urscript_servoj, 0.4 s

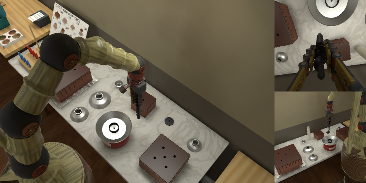R joints -8 15 29 96 -1 39 8, 579 76 312, 2 -1 -100, 0 100 -1, 22. Torso joints 399. Base. Camera 145 -493 1356, 36 48 -80, 78 -62 -2
servoj([-0.1394, 0.2628, 0.4984, 1.6711, -0.0113, 0.6888, 0.1433])
rq_move(213)
set_torso([0.399])
set_base([0.000, 0.000, 0.0000])

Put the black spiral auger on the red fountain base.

servoj([-0.2476, 0.0923, 0.5553, 1.8732, -0.0070, 0.6114, 0.2485])
rq_move(221)
set_base([0.000, 0.000, -0.0001])
